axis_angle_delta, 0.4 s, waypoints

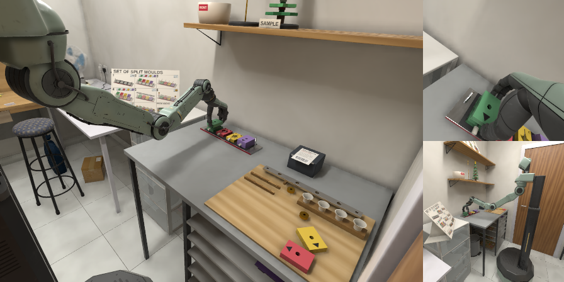R 855 155 64, 2 0 -100, 100 -4 2, 70, tips 19 11 149, 31 101 150, 8 101 150, -13 51 67. Base. Camera -36 -655 594, 64 60 -48, 70 -71 3

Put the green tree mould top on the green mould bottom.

position: 0.0 -0.1 -0.8; rotation: 0.68 0.16 -0.72 0.7; gripper: 5.5; thumb: 0.1 2.1 -0.2; index: -0.1 -1.1 0.0; middle: 0.0 -1.0 -0.1; ring: 0.0 0.0 0.0
base: 0.0 0.0 0.0
